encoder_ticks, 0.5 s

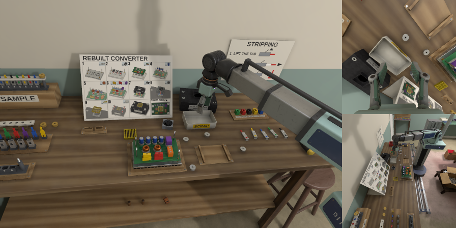R joints 59 94 126 125 0 -94 -17, 416 -606 130, 0 1 -100, 67 74 0, 61. Torso joints 660. Base. Camera 742 155 753, -18 -74 -64, -98 15 9
2718,3116,126,125,2048,976,1859,61,660,0,0,2048

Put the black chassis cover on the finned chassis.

2792,3100,182,180,2044,995,2285,68,660,0,0,2048
